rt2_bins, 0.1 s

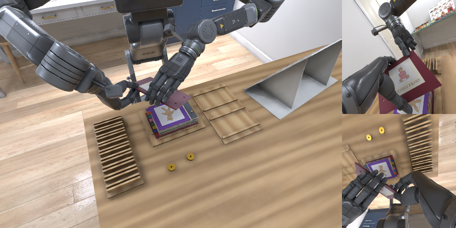R 459 -154 178, -62 71 -34, 22 -26 -94, 0, tips 17 39 124, 26 53 125, 8 52 125, -10 43 56, -22 42 51. L 474 -76 145, 16 -39 -90, -61 68 -41, 96, tips 15 27 114, 21 -117 118, 4 -117 119, -13 -117 115, -28 -115 95. Base. Camera 870 -165 556, -59 18 -79, 30 96 0

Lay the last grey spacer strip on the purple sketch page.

0 128 128 128 128 128 128 253 128 128 128 128 128 128 128 128 128 128 128 128 128 128 128 128 128 128 128 128 128 0 128 124 129 128 130 129 128 129 128 128 128 128 128 128 128 128 128 128
